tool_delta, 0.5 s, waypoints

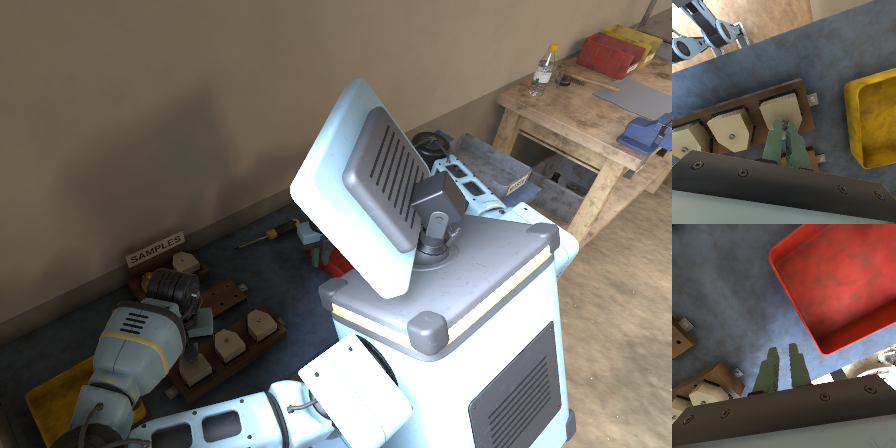R 24 875 805, 0 100 -1, 92 0 40, 15. L -238 885 532, 0 100 -1, -98 0 -20, 7. Base. Camera 973, 5 68 73, 100 -7 0

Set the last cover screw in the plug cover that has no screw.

R500500500 L500500514500500500493
